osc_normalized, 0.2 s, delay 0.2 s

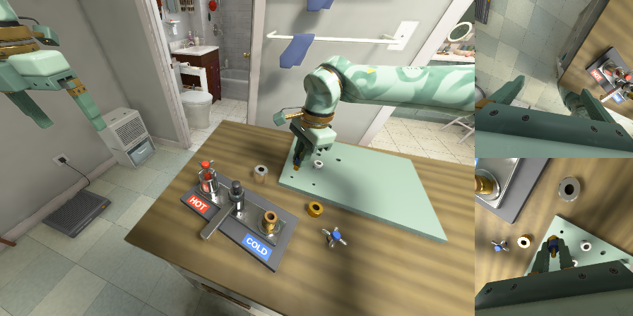R 525 -145 125, -1 0 -100, 94 34 -1, 18. L 436 369 273, 0 0 -100, 0 -100 0, 110. Base. Camera 181 7 441, 73 6 -69, 8 -100 0

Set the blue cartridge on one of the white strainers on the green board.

[0.210, -0.117, -0.038, 0.010, 0.000, -0.094, 1.00, 0.000, 0.000, 0.000, 0.000, 0.000, 0.000, -1.00, 0.000, 0.000, 0.000]
